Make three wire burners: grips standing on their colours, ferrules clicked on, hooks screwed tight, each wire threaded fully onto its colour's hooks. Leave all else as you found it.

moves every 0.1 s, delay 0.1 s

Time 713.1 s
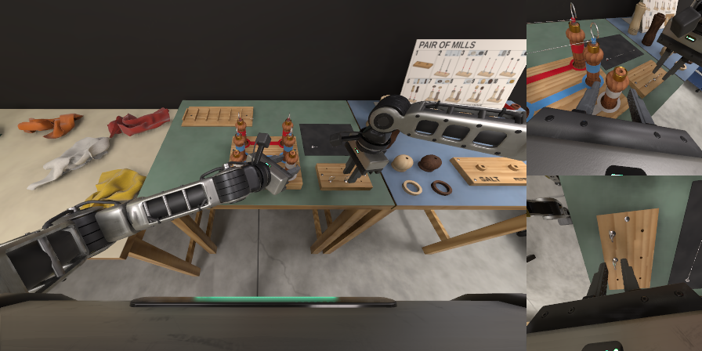C555 R565614328501600497488503599024e613540280 L519603333563547562570500429050e416585278 E500555

R500501500500499500500 L506504506
hold
hold
R500500500
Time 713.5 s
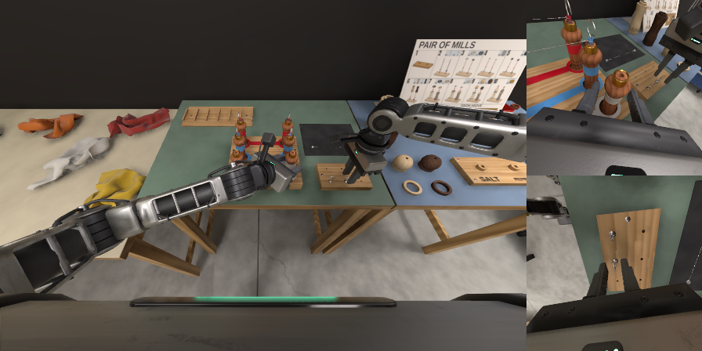C555 R565615328501600497487503599024e613540280 L521604335563547562570500429050e418586278 E500555

R500500500500500500476
hold
hold
hold
hold
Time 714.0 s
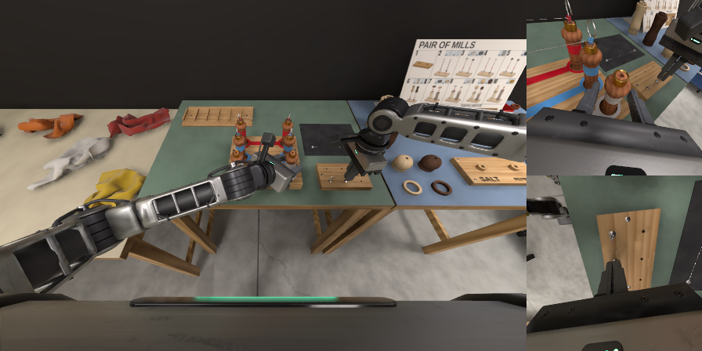C555 R565615328501600497487503599002e613540280 L521604335563547562570500429050e418586278 E500555

hold
R500497500 L500500500500500500460
R500493500 L500501501500500500460
R499485501 L500501501499500500468
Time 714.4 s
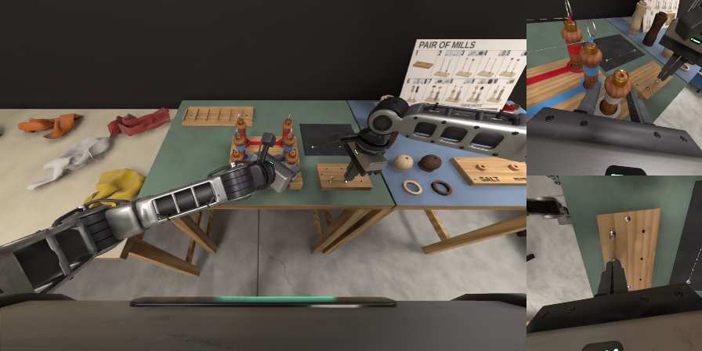C555 R565614328501600497487504599002e613540280 L521604335563547562570500429027e418586278 E500555

R497478501500498501500
R490472501500490501500
R480470502500480500500
R468471503499468499500
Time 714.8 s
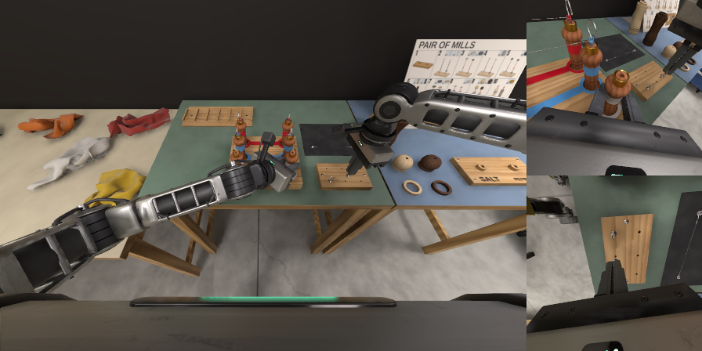C555 R562604328500600497477503597002e612537282 L521604335563547562570500429027e418586279 E500555

R461473505500460500500
R457474505500456500500e476488526
R456474505500455500500e470486528
R456474505500454500500e469486526
